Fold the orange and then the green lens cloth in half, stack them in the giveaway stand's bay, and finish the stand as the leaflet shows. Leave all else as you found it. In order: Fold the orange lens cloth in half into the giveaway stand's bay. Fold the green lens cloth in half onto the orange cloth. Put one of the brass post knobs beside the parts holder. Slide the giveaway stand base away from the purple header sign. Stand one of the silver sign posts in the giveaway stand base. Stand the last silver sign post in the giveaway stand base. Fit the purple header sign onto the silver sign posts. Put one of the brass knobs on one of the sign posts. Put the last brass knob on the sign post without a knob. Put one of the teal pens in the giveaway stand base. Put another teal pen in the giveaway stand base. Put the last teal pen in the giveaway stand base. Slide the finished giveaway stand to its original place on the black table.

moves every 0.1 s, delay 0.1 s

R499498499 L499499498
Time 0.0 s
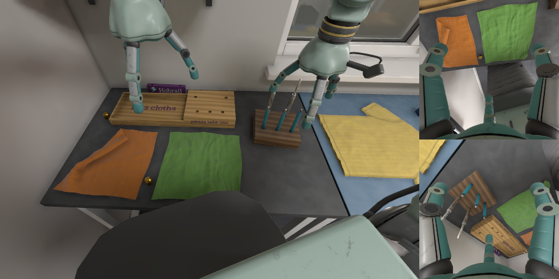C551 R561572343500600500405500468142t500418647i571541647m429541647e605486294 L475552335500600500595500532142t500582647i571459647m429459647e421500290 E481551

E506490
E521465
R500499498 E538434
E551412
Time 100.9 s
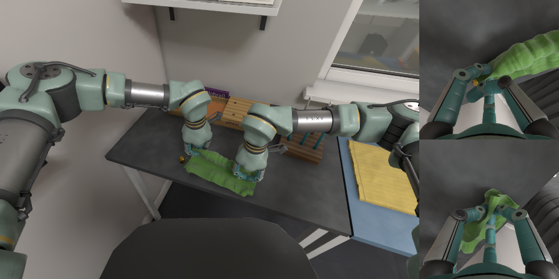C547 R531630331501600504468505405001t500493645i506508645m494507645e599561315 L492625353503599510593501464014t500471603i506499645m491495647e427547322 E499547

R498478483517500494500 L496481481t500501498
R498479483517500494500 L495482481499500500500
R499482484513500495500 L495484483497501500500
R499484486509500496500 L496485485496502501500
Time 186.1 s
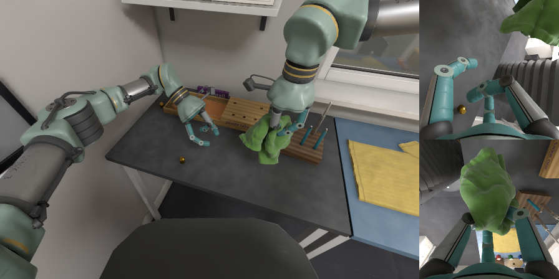C547 R545583335500600500575500566009t500522616i507507644m494499642e605510301 L505611357564564458553423464045t500472602i528484647m472484647e430566321 E499547

hold
hold
hold
hold
hold
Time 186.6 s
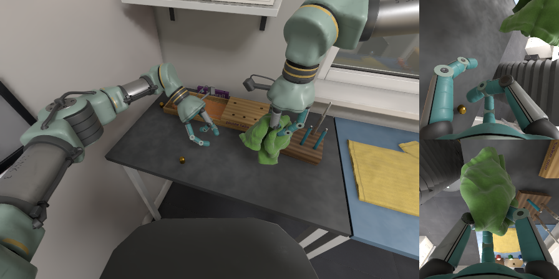C547 R545583335500600500575500566009t500522616i507507644m494499642e605510301 L505611357564564458553423464045t500472602i528484647m472484647e430566321 E499547

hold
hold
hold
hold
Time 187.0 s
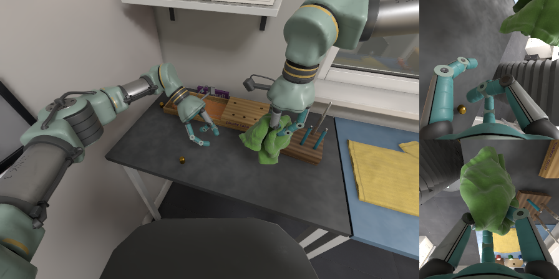C547 R545583335500600500575500566009t500522616i507507644m494499642e605510301 L505611357564564458553423464045t500472602i528484647m472484647e430566321 E499547

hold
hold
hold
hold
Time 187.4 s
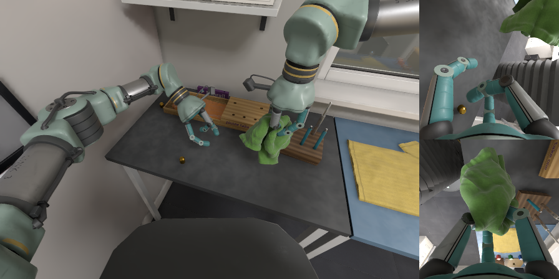C547 R545583335500600500575500566009t500522616i507507644m494499642e605510301 L505611357564564458553423464045t500472602i528484647m472484647e430566321 E499547

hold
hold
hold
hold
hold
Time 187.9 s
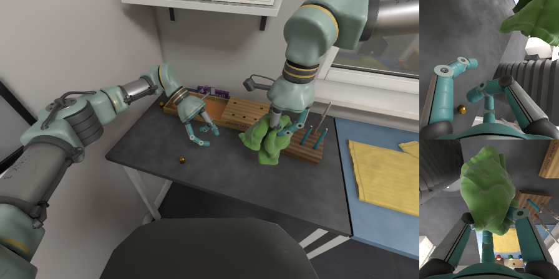C547 R545583335500600500575500566009t500522616i507507644m494499642e605510301 L505611357564564458553423464045t500472603i528484647m472484647e430566322 E499547

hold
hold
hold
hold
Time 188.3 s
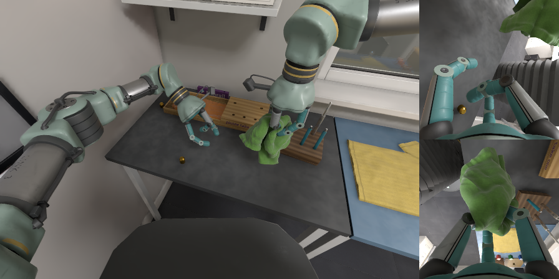C547 R545583335500600500575500566009t500522616i507507644m494499642e605510301 L505611357564564458553423464045t500472602i528484647m472484647e430566322 E499547

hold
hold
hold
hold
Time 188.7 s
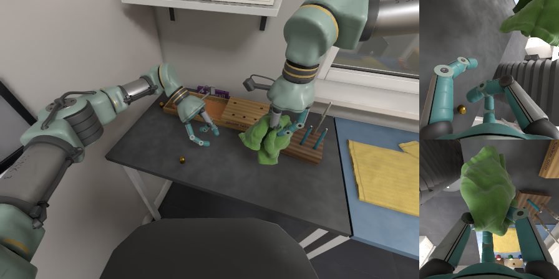C547 R545583335500600500575500566009t500522616i507507644m494499642e605510301 L505611357564564458553423464045t500472602i528484647m472484647e430566322 E499547

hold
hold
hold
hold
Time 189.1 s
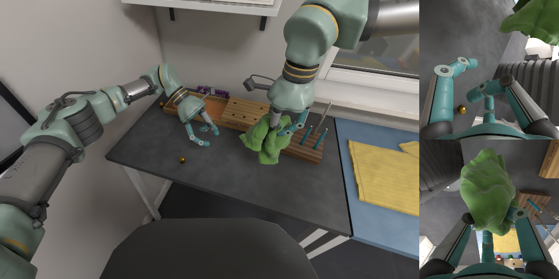C547 R545583335500600500575500566009t500522616i507507644m494499642e605510301 L505611357564564458553423464045t500472603i528484647m472484647e430566322 E499547

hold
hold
R499499498500502500500 L503498498
R497498498500505500500 L508497498499499499500
R495497497500509500500 L516496497498498497500
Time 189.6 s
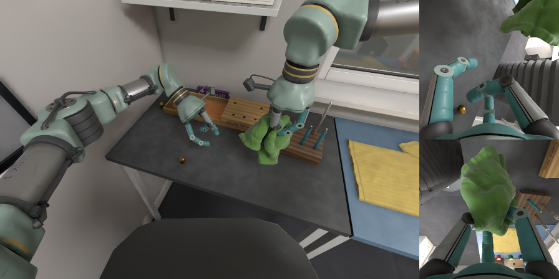C547 R545583335500600500575500566009t500522616i507507644m494499642e605510301 L505611357564564458553423464045t500472602i528484647m472484647e430566322 E499547

R494496496501513500500 L522495496497497495500
R492496495501516500500 L527495495496497494500
R491496495501518500500 L529494495496497493500
R491495495500519500500 L531494495496497493500
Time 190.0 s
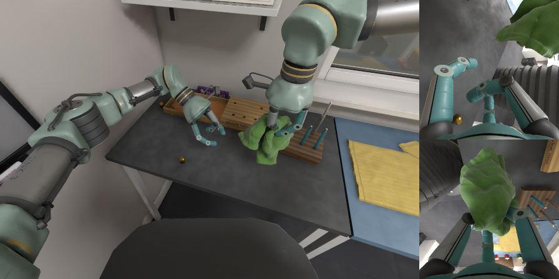C547 R543583335500600500583500556009t500522615i507507644m494499642e604510302 L511610356568560458551420468045t500472603i528484647m472484647e433568322 E499547

R491495495500519500500 L531494495496497493500
R491495494500518500500 L530494495496496493500
R491496495500517500500 L529494495496497493500
R493496495500514500500 L523495496497497494500
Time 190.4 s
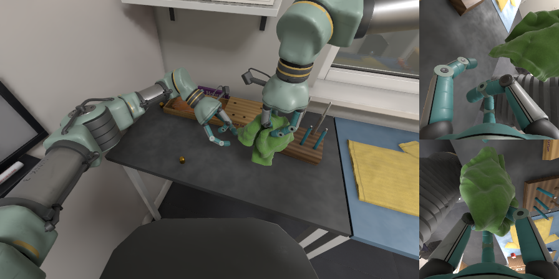C547 R540582333500600500593500537009t500522616i507507644m494499642e602509302 L522608355574552457545415473045t500472602i528484647m472484647e439571322 E499547

R494497496500511500500t500506487 L517495497498498496500
L509497498
hold
hold
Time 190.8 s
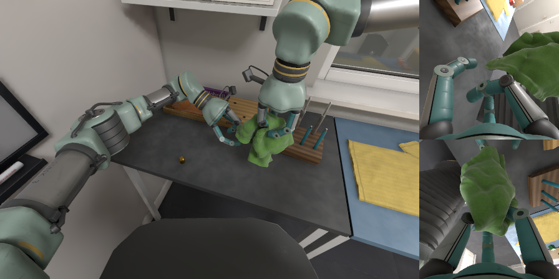C547 R539581332500600500597500524010t500522615i507507644m494499642e601509303 L528607355577547458541412477045t500472602i528484647m472484647e442573322 E499547

hold
hold
hold
hold
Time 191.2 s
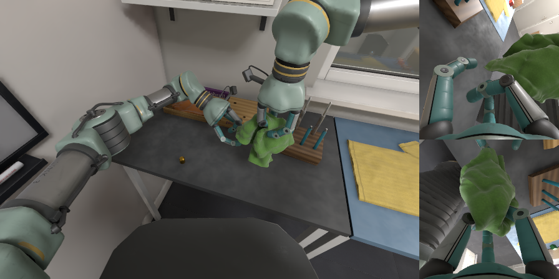C547 R538581332500600500597500523009t500522615i507507644m494499642e601509303 L529607355578547458541412477045t500472602i528484647m472484647e443573322 E499547

hold
hold
hold
hold
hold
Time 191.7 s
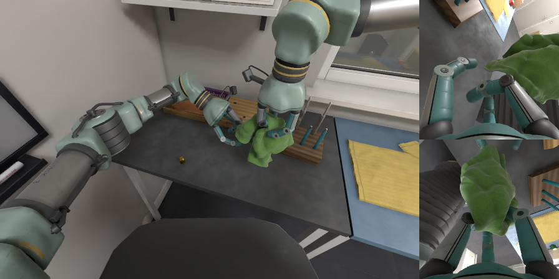C547 R538581332500600500597500523010t500522615i507507644m494499642e601509303 L529607355578547458541412477045t500472602i528484647m472484647e442573322 E499547

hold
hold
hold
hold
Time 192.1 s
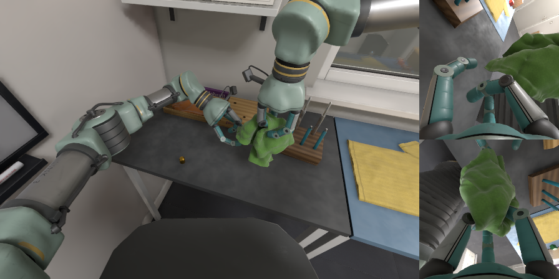C547 R538581332500600500597500523009t500522615i507507644m494499642e601509303 L529607355578547458541412477045t500472603i528484647m472484647e442573322 E499547

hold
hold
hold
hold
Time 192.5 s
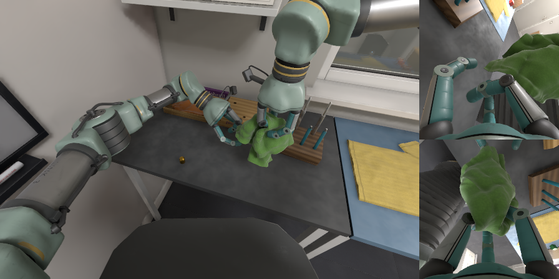C547 R538581332500600500597500523010t500522615i507507644m494499642e601509303 L529607355578547458541412477045t500472602i528484647m472484647e442573322 E499547

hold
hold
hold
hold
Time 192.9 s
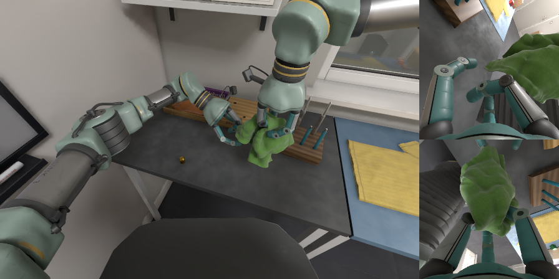C547 R538581332500600500597500523009t500522615i507507644m494499642e601509303 L529607355578547458541412477045t500472602i528484647m472484647e442573322 E499547

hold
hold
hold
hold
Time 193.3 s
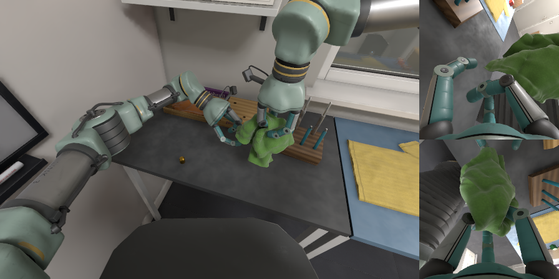C547 R538581332500600500597500523010t500522615i507507644m494499642e601509303 L529607355578547458541412477045t500472603i528484647m472484647e442573322 E499547

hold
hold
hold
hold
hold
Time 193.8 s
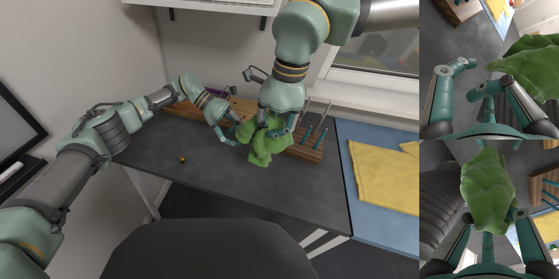C547 R538581332500600500597500523009t500522615i507507644m494499642e601509303 L529607355578547458541412477045t500472602i528484647m472484647e442573322 E499547

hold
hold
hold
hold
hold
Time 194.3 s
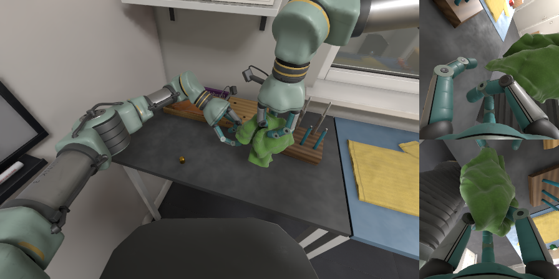C547 R538581332500600500597500523009t500522615i507507644m494499642e601509303 L529607355578547458541412477045t500472602i528484647m472484647e442573322 E499547

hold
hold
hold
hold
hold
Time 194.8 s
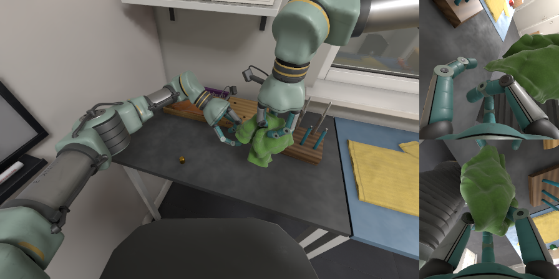C547 R538581332500600500597500523010t500522615i507507644m494499642e601509303 L529607355578547458541412477045t500472603i528484647m472484647e442573322 E499547

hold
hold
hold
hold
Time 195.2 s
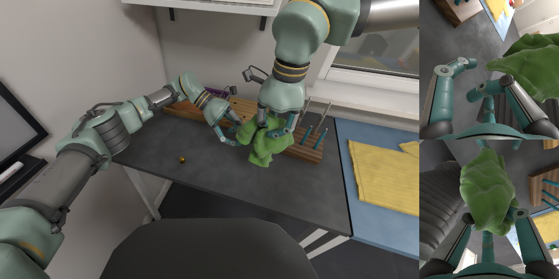C547 R538581332500600500597500523010t500522615i507507644m494499642e601509303 L529607355578547458541412477045t500472602i528484647m472484647e442573322 E499547

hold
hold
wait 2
L501499497
L503499496
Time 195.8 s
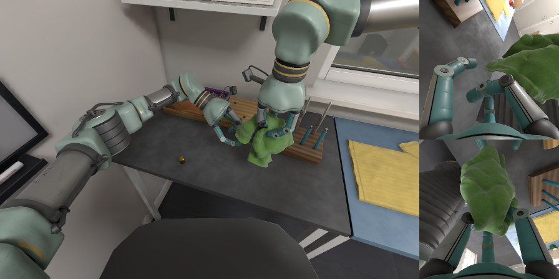C547 R538581332500600500597500523009t500522615i507507644m494499642e601509303 L529607355578547458541412477045t500472602i528484647m472484647e442573322 E499547

L506499493
L509499492
L511499491
L512500492
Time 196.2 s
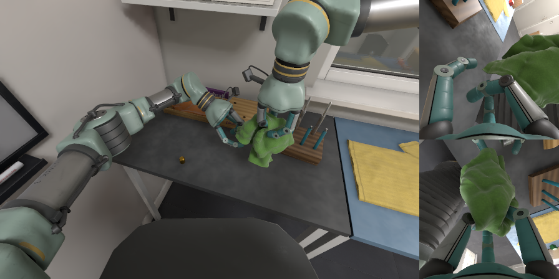C547 R538581332500600500597500523009t500522615i507507644m494499642e601509303 L531607354578547458541412477045t500472603i528484647m472484647e443574322 E499547

L510500492
L507499494
hold
hold
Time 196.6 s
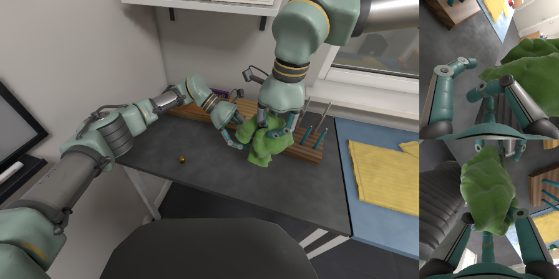C547 R538581332500600500597500523010t500522615i507507644m494499642e601509303 L535607352578547458541412477045t500472602i528484647m472484647e444575322 E499547

hold
hold
hold
Li494504500m506504500
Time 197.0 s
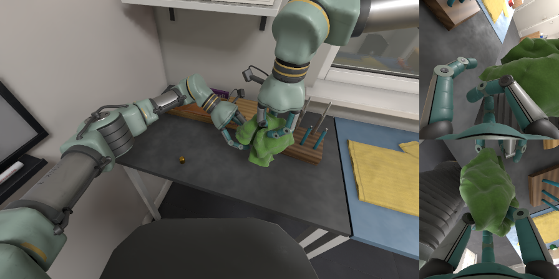C547 R538581332500600500597500523009t500522615i507507644m494499642e601509303 L535607352578547458541412477045t500472603i528484647m472484647e444575322 E499547

Li491505502m509505502
L499499498i491505502m509505502
Li489506500m511506500
Li487508497m514508497
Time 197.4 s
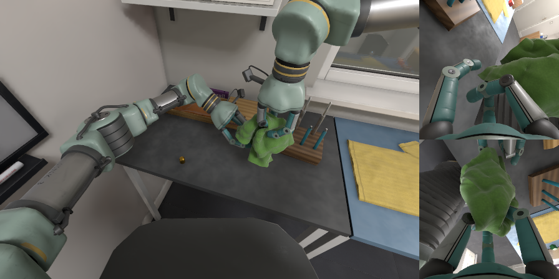C547 R538581332500600500597500523010t500522615i507507644m494499642e601509303 L535607352578547458541412477033t500472602i520488649m480489649e444575322 E499547

Li486508496m514508496
Li489506496m511506496
hold
hold
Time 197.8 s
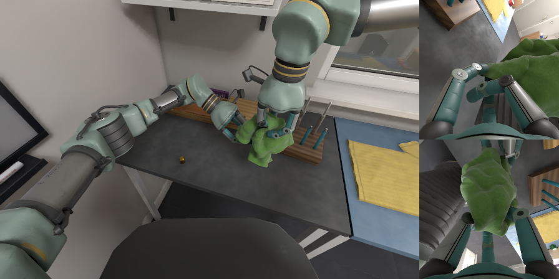C547 R538581332500600500597500523009t500522615i507507644m494499642e601509303 L535607352578547458541412477014t500472602i508496646m492497646e444575322 E499547

hold
Lt500500499
Lt500500498
hold
hold
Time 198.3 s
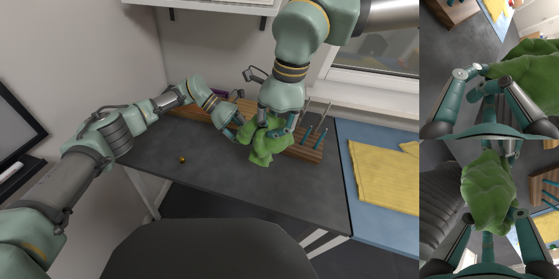C547 R538581332500600500597500523010t500522615i507507644m494499642e601509303 L535607352578547458541412477014t500472601i508497646m492497646e444575322 E499547

L497496499
R499499499 L494492500501500501500t500500501
R499500499 L488487502501499502500t500500502
L483482504502499503500
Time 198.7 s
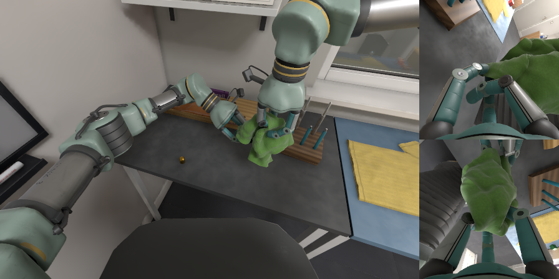C547 R538581332500600500597500523010t500522615i507507644m494499642e601509303 L534606352577548458542412477014t500472601i508497646m492497646e444574322 E499547

R499500499 L479479506502498504500
R499501499 L478477506503498505500
L477476506503498505500t500500498
R500501499 L477475506503499505500
